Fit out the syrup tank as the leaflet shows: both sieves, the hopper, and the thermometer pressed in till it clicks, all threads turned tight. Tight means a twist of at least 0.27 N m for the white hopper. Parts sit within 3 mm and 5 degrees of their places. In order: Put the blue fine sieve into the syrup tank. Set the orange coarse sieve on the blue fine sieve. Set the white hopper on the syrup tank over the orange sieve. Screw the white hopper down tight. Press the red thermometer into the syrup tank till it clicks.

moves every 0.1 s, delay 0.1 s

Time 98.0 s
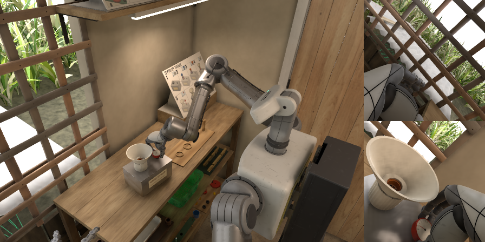C534 R473704482506599513416498554035t514524634i526575635m506576634r489546560e541616527 L420690371492521597598484512104t509510633i525388635m507387635r489387631e521719294

Rt503531490
Rt503532490
Rt503532490
R502504500t503532490e498500497
R502501500t503532490
R502500500t503532490
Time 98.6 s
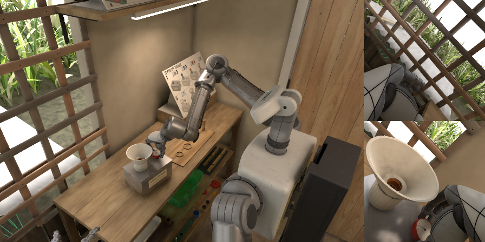C534 R473704482506599513416498554035t514524634i526575635m506576635r489546560e541616526 L420690371492521597598484512104t509510633i525388635m507387635r489387631e521719294

R502498500t503532490
Rt503532490
Rt503531490
Rt503531490
Rt503531491
Rt502524494i498488497m500488497
R501500499t501508499i499496499m500496499
R501501500t500499500i500501500m500500499
R502502500m500501500
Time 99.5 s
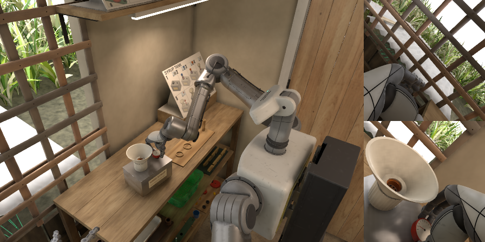C534 R473703482506599513416498554037t514523634i526576636m506577635r489546560e541615526 L420690371492521597598484512104t509510633i525388635m507387635r489387631e521719294

Ri500501500
Rt500499500m500501500
Rt500497500i500503500m500502500
Rt499494500i500508500m500507500r500499503
Rt499492500i500510500m500510500r500499506
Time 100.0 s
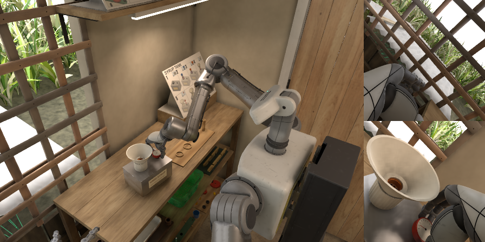C534 R473704482507599513416499554043t514520634i526579636m506580635r489546560e541616526 L419690371492521597598484512104t509510633i525388635m507387635r489387631e521719294

Rt499493500i500508500m501508500r500499507
Rt499496500r500499506
Rt500499500r500499505
R501498500r500499503
R501490500r500499502
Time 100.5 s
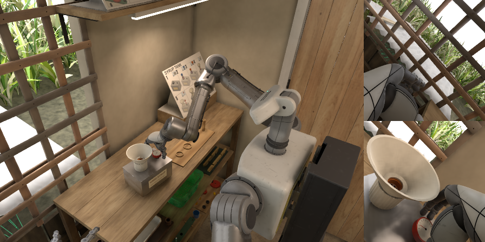C534 R473704482507599513416499554060t512513634i526589636m507589635r489544570e541616526 L419690371492521597598484512104t509510633i525388635m507387635r489387631e521719294

R501478500
R502464500
R502454500t500499500i500501500m500501500e515470495
R502457500t499495500i500505500m500504500e514472494
R501468500t499492500i500508500m500508500e510481495
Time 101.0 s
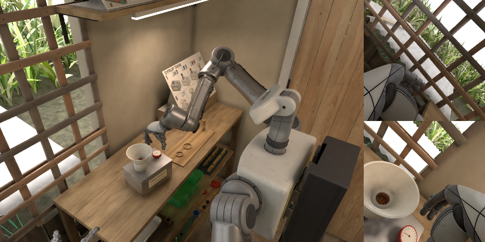C534 R473688482506599512416498554061t512513634i526589636m507590635r489543571e546607525 L420690371492521597598484512104t509510633i525388635m507387635r489387631e521719294

R501482501t498490500i500510500m500510500
Rt498490500i500510500m500511500
Rt498490500i500510500m500510500
Rt498490500i499508500m500510500
Rt499491499i500507499m500509500
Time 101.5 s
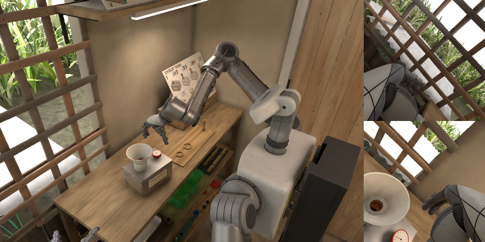C534 R473682482507599512416499554093t510497634i526606636m507606635r489543571e549601524 L419690371492521597598484512104t509510633i525388635m507387635r489387631e521719294

Ri500505499
hold
R502499501
R506497506
R513494512
R521491521
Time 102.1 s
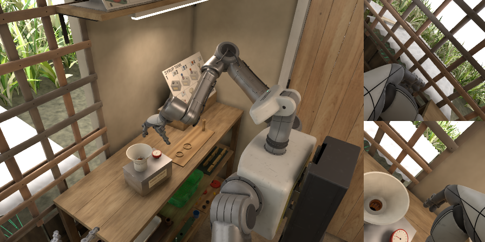C534 R473681483507599513416499554104t509490633i526613635m507613635r489543571e550601525 L419690371492521597598484512104t509510633i525388635m507387635r489387631e521719294

R526489527
R524490524
R517493517
R509496508
Re503497499
